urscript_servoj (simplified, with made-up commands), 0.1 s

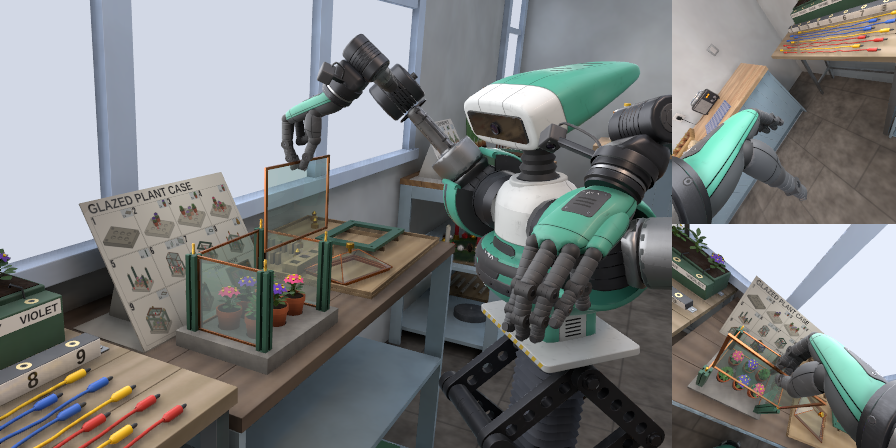R joints 146 21 -100 89 93 -107 97, 492 -70 360, 4 -4 -100, 78 -63 5, 0, tips 14 40 124, 23 54 125, 4 53 125, -10 43 56, -22 42 51. L joints 78 130 -37 123 105 -79 28, 300 485 301, 0 1 -100, -91 -42 0, 96, tips 15 12 123, 21 -106 124, 4 -106 125, -13 -107 122, -28 -104 102. Torso joints 220. Base. Camera 648 1028 550, -20 -94 -26, -98 19 5
right: servoj([2.5471, 0.3648, -1.7504, 1.5513, 1.6317, -1.8690, 1.6880])
right: rq_move(255)
right: set_thumb([0.014, 0.040, 0.124])
right: set_index([0.023, 0.054, 0.125])
right: set_middle([0.004, 0.053, 0.125])
right: set_ring([-0.010, 0.043, 0.056])
right: set_little([-0.022, 0.042, 0.051])
left: servoj([1.3621, 2.2723, -0.6443, 2.1402, 1.8317, -1.3823, 0.4898])
left: rq_move(0)
left: set_thumb([0.015, 0.012, 0.123])
left: set_index([0.021, -0.106, 0.124])
left: set_middle([0.004, -0.106, 0.125])
left: set_ring([-0.013, -0.107, 0.122])
left: set_little([-0.028, -0.104, 0.102])
set_torso([0.220])
set_base([0.000, 0.000, 0.0000])

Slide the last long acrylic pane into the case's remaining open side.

right: servoj([2.5417, 0.3730, -1.7503, 1.5682, 1.6292, -1.8649, 1.6988])
right: set_thumb([0.016, 0.060, 0.116])
right: set_index([0.022, 0.045, 0.121])
right: set_middle([0.005, 0.042, 0.119])
right: set_ring([-0.011, 0.042, 0.056])
right: set_little([-0.021, 0.041, 0.051])
left: servoj([1.3636, 2.2730, -0.6459, 2.1399, 1.8322, -1.3820, 0.4886])
set_base([0.000, 0.000, 0.0001])
